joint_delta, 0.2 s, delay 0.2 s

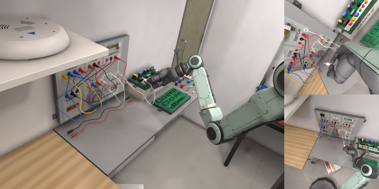R joints -6 20 109 48 -99 73, 577 272 236, -28 93 -25, 73 4 -68, 0, tips 22 42 129, 25 66 131, 8 54 76, -13 52 68. Torso joints 732. Base. Camera -302 610 790, 78 -29 -55, -26 -96 13

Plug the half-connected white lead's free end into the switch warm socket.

R486611380532447804501t500506498i501494497m500499501r500500500 B500500500
